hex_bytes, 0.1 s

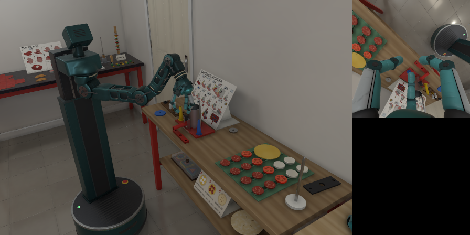R 7 602 1237, -1 100 -1, -69 0 73, 42, tips 0 -29 152, 25 15 152, -25 15 153. Base. Camera 906, -2 46 89, 100 5 0

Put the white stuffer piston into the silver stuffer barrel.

800800800800800800B71800800800800800800800800800945800801
